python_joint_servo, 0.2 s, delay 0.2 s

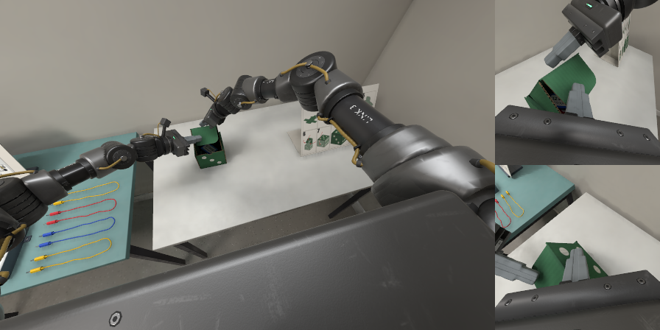R joints 87 6 -123 58 -13 12 98, 723 26 214, 36 61 -71, 86 -51 0, 0. L joints 63 34 -89 85 -12 4 65, 641 56 212, 41 -81 -43, -89 -45 0, 0. Torso joints 932. Base. Camera 117 -17 755, 53 -14 -84, -26 -97 0
right.servo_j([1.514, 0.108, -2.141, 1.008, -0.236, 0.212, 1.707])
right.gripper.move(0.000)
left.servo_j([1.103, 0.585, -1.550, 1.481, -0.217, 0.064, 1.131])
left.gripper.move(0.000)
torso.move(0.932)
base.move(0.000, 0.000, 0.000)

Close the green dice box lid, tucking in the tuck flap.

right.servo_j([1.513, 0.118, -2.140, 1.031, -0.233, 0.195, 1.707])
left.servo_j([1.090, 0.580, -1.549, 1.485, -0.205, 0.038, 1.130])
